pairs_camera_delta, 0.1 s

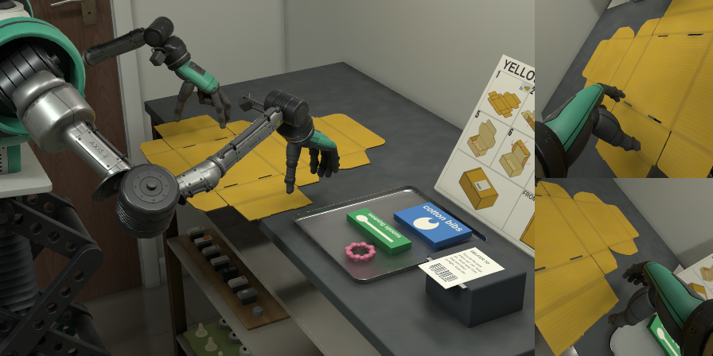R 72 0 1772, -5 87 49, 58 -38 72, 79, tips 15 0 124, 21 94 125, 4 94 125, -12 95 122, -28 96 107. L -155 -136 2064, -7 89 45, -99 -11 6, 92, tips 15 7 124, 24 -101 126, 6 -100 125, -10 -41 66, -22 -39 60. Base. Camera 1679, -3 -89 -45

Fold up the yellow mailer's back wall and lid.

R: position x=+13 y=-1 z=-3 rotation rx=+6.5 ry=-7.1 rz=-6.4 grip=+1 thumb thumb_x=+0 thumb_y=+0 thumb_z=+0 middle middle_x=+0 middle_y=+0 middle_z=+0 ring ring_x=+0 ring_y=+0 ring_z=+0 little little_x=+0 little_y=+0 little_z=+0 | L: position x=+4 y=+28 z=-56 rotation rx=-0.4 ry=+11.4 rz=+1.9 grip=-1 thumb thumb_x=+0 thumb_y=+0 thumb_z=+0 index index_x=+0 index_y=+0 index_z=+0 middle middle_x=+0 middle_y=+0 middle_z=+0 ring ring_x=+0 ring_y=+0 ring_z=+0 little little_x=+0 little_y=+0 little_z=+0 | base forward=+0 left=+0 turn_left=+0.0
